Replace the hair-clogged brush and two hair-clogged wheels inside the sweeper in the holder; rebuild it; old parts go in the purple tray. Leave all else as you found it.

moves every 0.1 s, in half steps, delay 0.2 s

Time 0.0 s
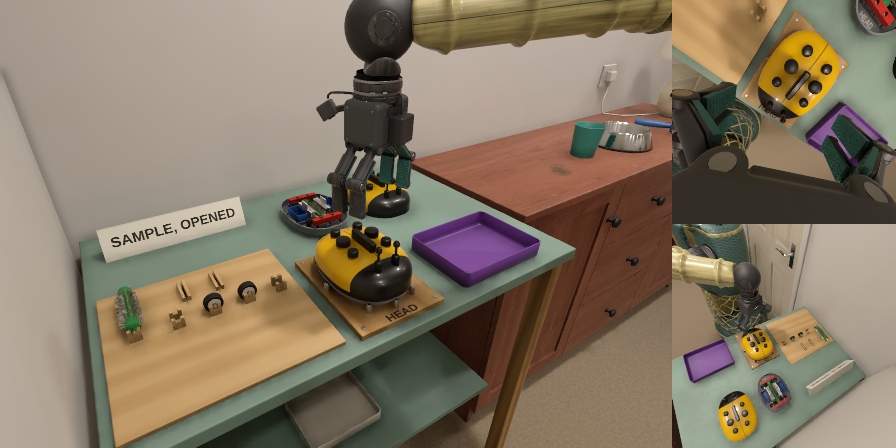C529 R512567392501600500560499580112e632501387

hold
B500500494
B500500479
R503498499 B500500462
R504498500 B500500453
B500500457
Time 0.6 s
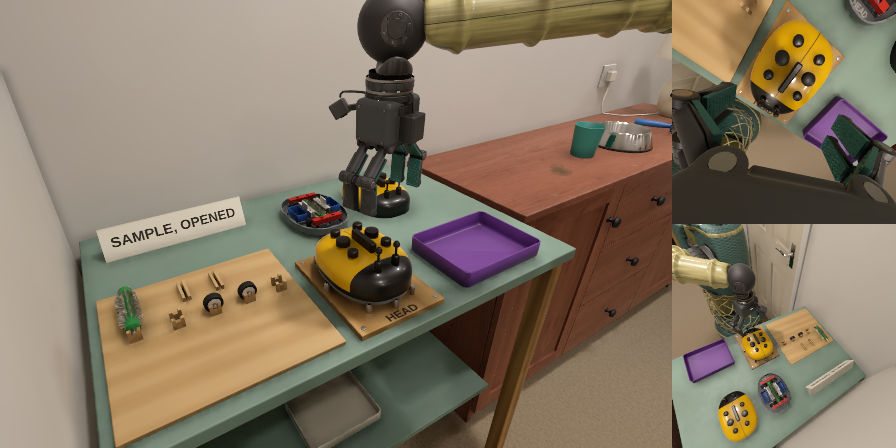C529 R522567397501600500565499576112e642501384

B500500470
hold
R496500498
hold
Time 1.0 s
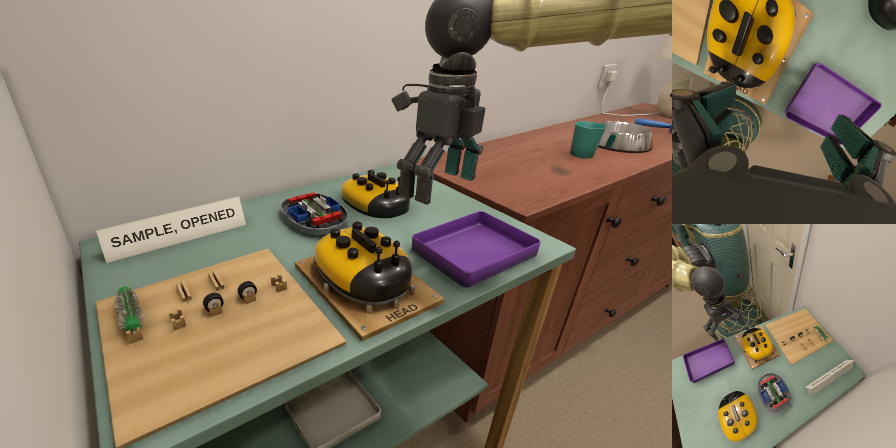C529 R539567402501600500572500570112e656501378

hold
hold
hold
R472496497500506500488
R442492495500512500469
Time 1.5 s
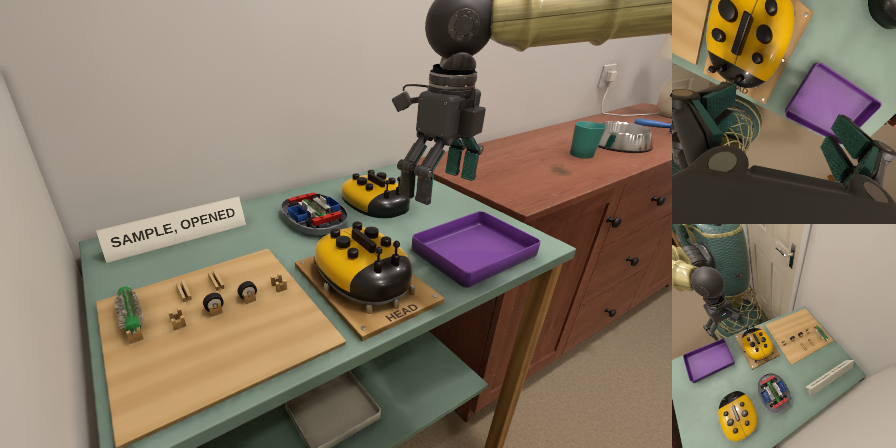C529 R538567402501600500572500570112e656501379

R418492494500516500500
R407490493502520501463e411468499
R411492495501524503500
R421498496499522502500
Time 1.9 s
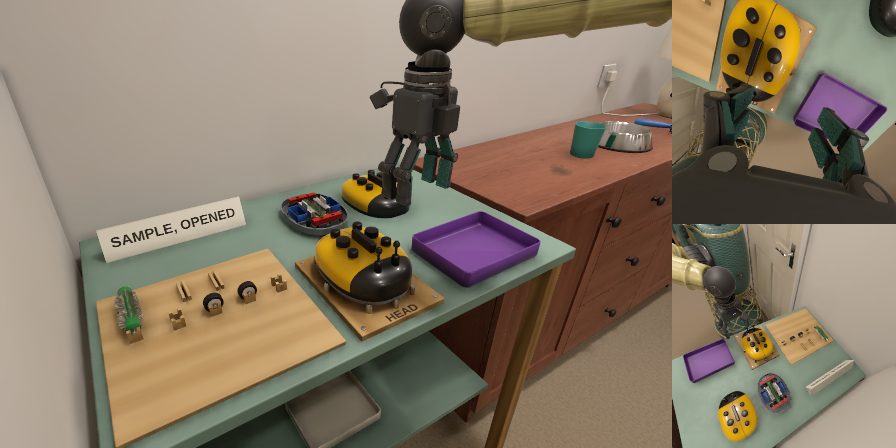C529 R525566401501600500578499562077e639493378

R441508497500514500500
R459514497
R482510500501500503500
hold
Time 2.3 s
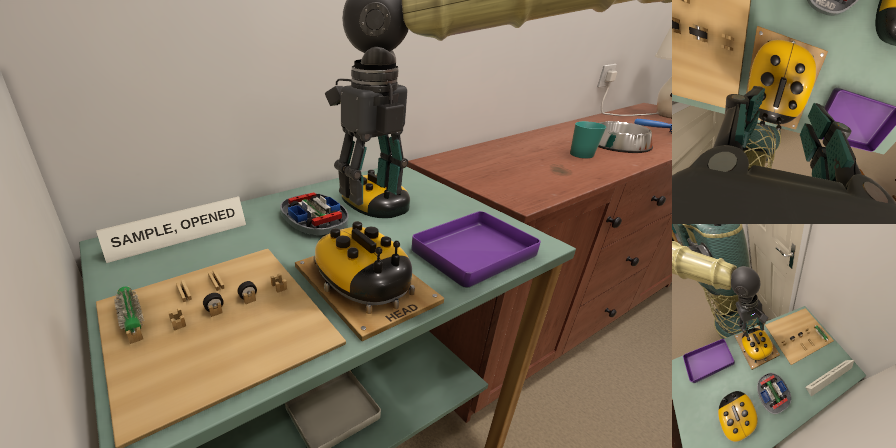C529 R509567401501600500586499552060e625490378

hold
hold
R498500499
hold
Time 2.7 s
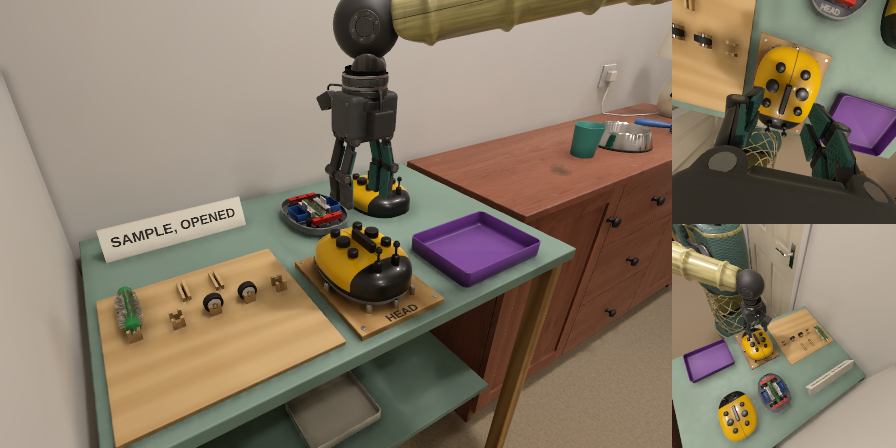C529 R508568401500600500585500552060e625490378

hold
R503526499500500500484e502512510
R505552498500500500464e502518514
R506568496e501520516
R505566496500498500500e499520515
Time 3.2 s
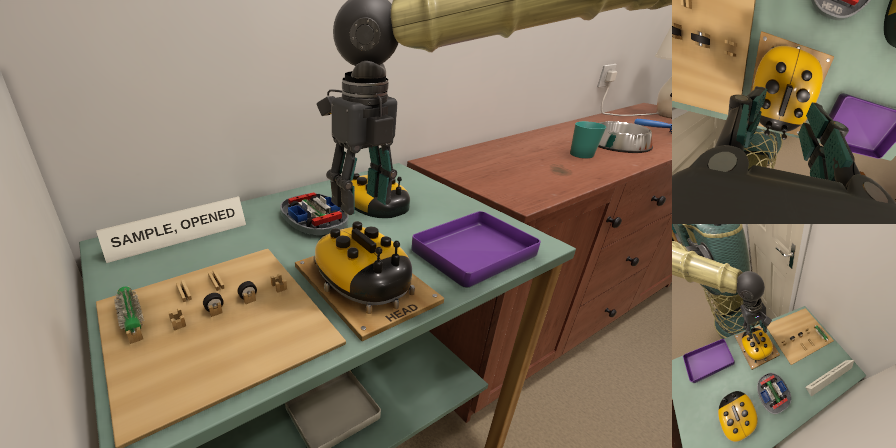C529 R508573400500600500585500552034e625492379

R502552496e496516512
R501534498e496510507
R501516498e500504504
hold
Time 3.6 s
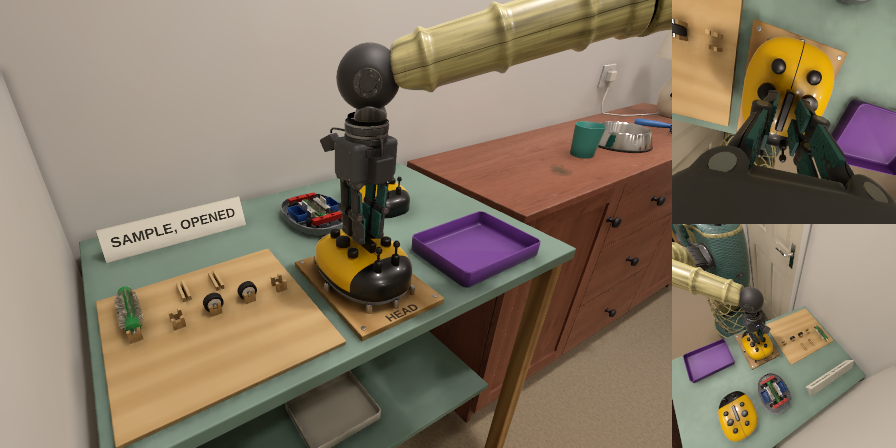C529 R509585400500600500585500553024e624496382

R500504500500500500476
hold
hold
hold
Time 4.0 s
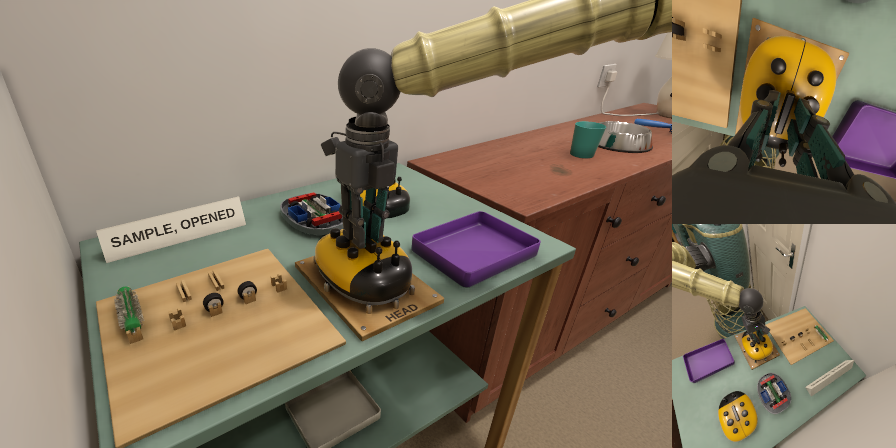C529 R509586400500600500585500553012e625496382

hold
hold
R498500499
R499496497
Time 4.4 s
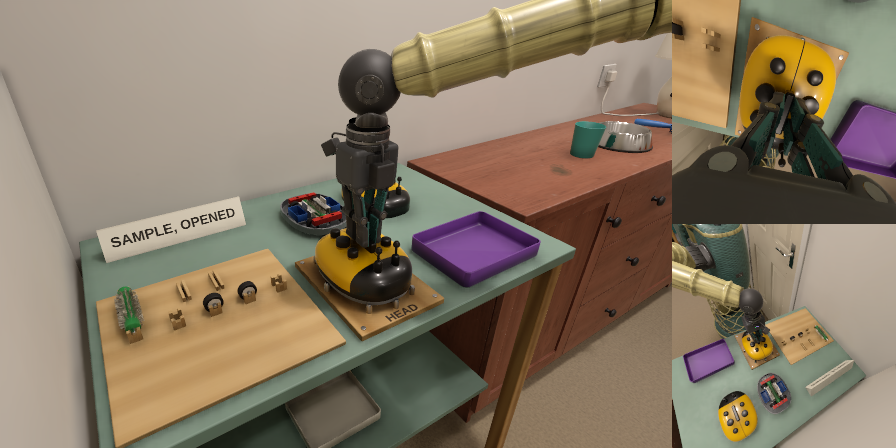C529 R509586400500600500585500553011e625496382

R499490497
R499484497
R499470497
R500458500
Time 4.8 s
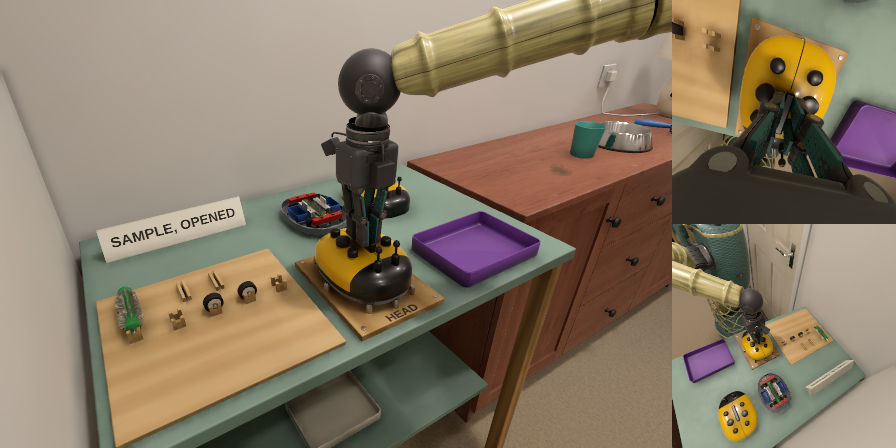C529 R509584400500600500585500553011e625495382

R500456500e506492492
hold
R498496499
R500500500
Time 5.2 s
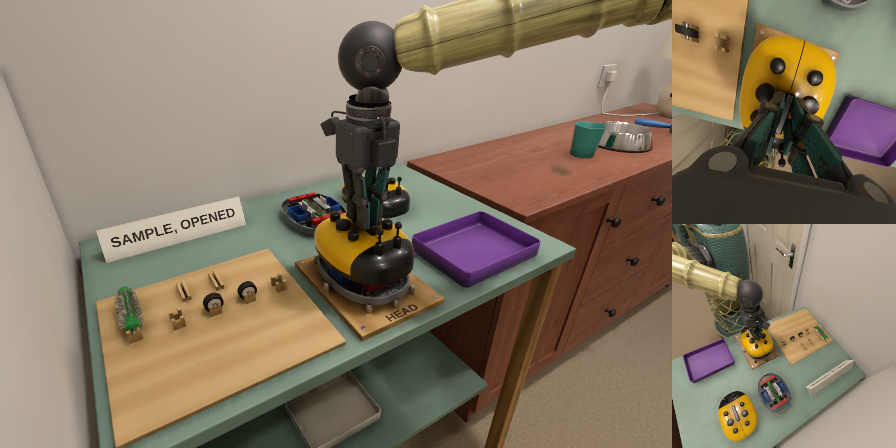C529 R509577400500600500585500553011e626493380

hold
hold
hold
R484486487500494500500
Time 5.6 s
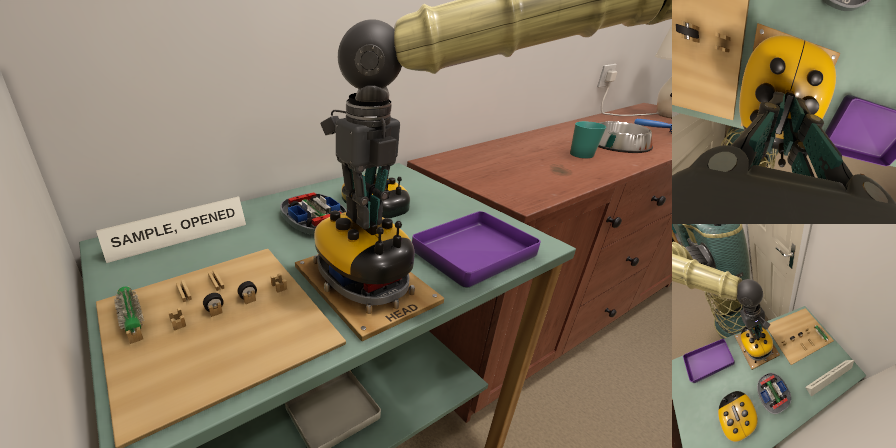C529 R509577400500600500585500553011e626493380

R467474472500482500500
R450480457501464498500
R437494447500448500500e445504506
R426502439500442500500e436510507
